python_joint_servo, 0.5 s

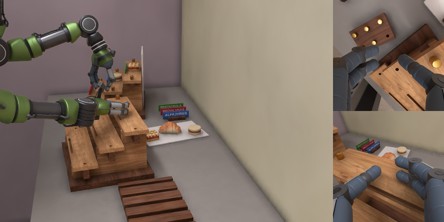R joints -29 -13 85 91 -46 -4, 449 94 207, 79 56 -26, 58 -82 0, 21, tips 0 -20 145, 12 18 147, -12 18 147. L joints 16 -14 119 25 -84 122, 395 284 225, -5 14 -99, 73 -67 -13, 28, tips 0 23 146, 12 -22 147, -12 -22 147. Torso joints 816. Base. Camera 308 -1334 753, 19 91 -37, 98 -21 0
right.servo_j([-0.514, -0.226, 1.491, 1.588, -0.798, -0.065])
right.gripper.move(0.021)
right.move_thumb(0.000, -0.020, 0.145)
right.move_index(0.012, 0.018, 0.147)
right.move_middle(-0.012, 0.018, 0.147)
left.servo_j([0.278, -0.250, 2.077, 0.441, -1.466, 2.132])
left.gripper.move(0.028)
left.move_thumb(0.000, 0.023, 0.146)
left.move_index(0.012, -0.022, 0.147)
left.move_middle(-0.012, -0.022, 0.147)
torso.move(0.816)
base.move(0.000, 0.000, 0.000)

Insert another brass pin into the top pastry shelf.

right.servo_j([-0.514, -0.225, 1.492, 1.587, -0.798, -0.062])
right.gripper.move(0.020)
right.move_index(0.012, 0.019, 0.146)
left.servo_j([0.514, -0.312, 1.897, 0.606, -1.609, 1.493])
left.move_middle(-0.012, -0.021, 0.147)
